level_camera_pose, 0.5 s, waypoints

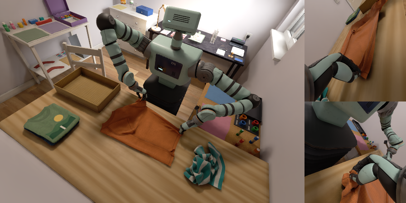R 14 726 656, 1 100 0, 99 -1 -10, 0, tips 12 36 102, 17 46 104, 4 46 104. L 284 761 442, 0 100 1, 93 0 37, 0, tips 13 -38 102, 17 -44 104, 4 -46 104. Base. Camera 794, 9 75 66, 99 -12 0
R504681414501600500599499490000t500500500i500500500m500500500 L571690360500600501593500537000t500500500i500500500m500500500 B500500500

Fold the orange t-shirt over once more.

R499672404500600500594500467000t502512495i500490496m500497499 L570685360505600503585495552000t501490496i499507497m500504498
